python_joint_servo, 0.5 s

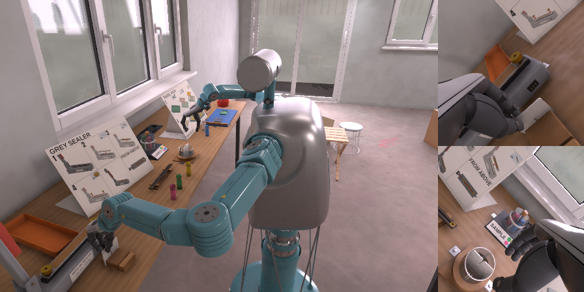R joints 92 75 -75 121 -114 69 -135, 511 -322 163, 0 0 -100, 100 8 0, 40, tips 15 19 124, 21 74 125, 5 74 125. L joints 72 80 -69 99 74 -47 16, 534 440 69, 0 0 -100, -99 13 0, 0, tips 15 -38 125, 21 -53 126, 4 -52 126. Torso joints 235. Base. Camera 20 1008 741, 23 -87 -43, -97 -25 -1
right.servo_j([1.613, 1.301, -1.312, 2.108, -1.988, 1.210, -2.359])
right.gripper.move(0.040)
right.move_thumb(0.015, 0.019, 0.124)
right.move_index(0.021, 0.074, 0.125)
right.move_middle(0.005, 0.074, 0.125)
left.servo_j([1.252, 1.390, -1.212, 1.734, 1.292, -0.818, 0.282])
left.gripper.move(0.000)
left.move_thumb(0.015, -0.038, 0.125)
left.move_index(0.021, -0.053, 0.126)
left.move_middle(0.004, -0.052, 0.126)
torso.move(0.235)
base.move(0.000, 0.000, 0.000)

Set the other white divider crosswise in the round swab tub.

right.servo_j([1.613, 1.302, -1.312, 2.108, -1.989, 1.209, -2.359])
right.move_thumb(0.015, 0.020, 0.124)
left.servo_j([1.307, 1.404, -1.161, 1.755, 1.337, -0.919, 0.264])
left.move_thumb(0.016, -0.048, 0.121)
left.move_index(0.020, -0.049, 0.123)
left.move_middle(0.004, -0.049, 0.123)
